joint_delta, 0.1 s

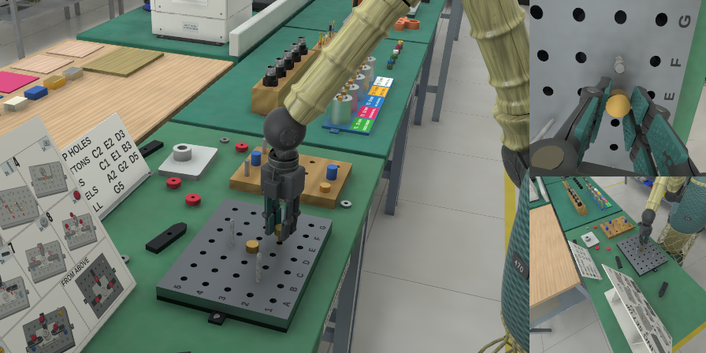R joints 155 1 2 118 -3 -37 -46, 637 -215 78, -1 0 -100, -76 65 1, 25. Torso joints 583. Base. Camera 842 889 815, -13 -87 -48, -99 13 3

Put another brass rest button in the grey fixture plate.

R500500501499499499501494 B500500500
